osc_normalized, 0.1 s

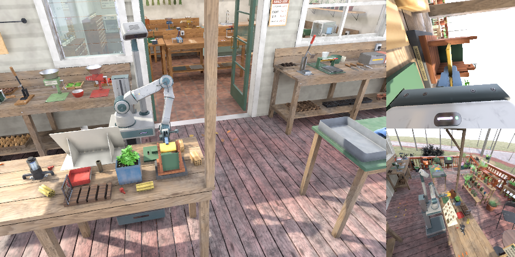R 415 292 107, 100 -1 0, 0 -1 100, 7. Base. Camera 1790 224 1034, -85 16 -51, 20 98 -3

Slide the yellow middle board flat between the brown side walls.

[0.009, -0.002, 0.000, 0.000, 0.000, 0.000, 0.99, 0.000, 0.000, 0.000]
